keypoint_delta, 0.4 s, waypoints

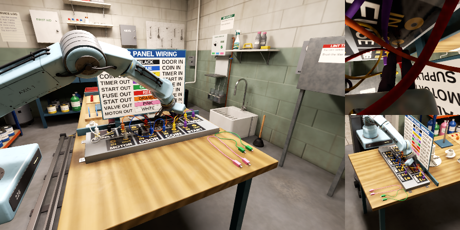R 8 296 790, 28 81 52, -87 -2 50, 11. Base. Camera 358, 0 35 94, 100 -1 0

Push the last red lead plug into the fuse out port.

R500520500491500505509500494 B500500500
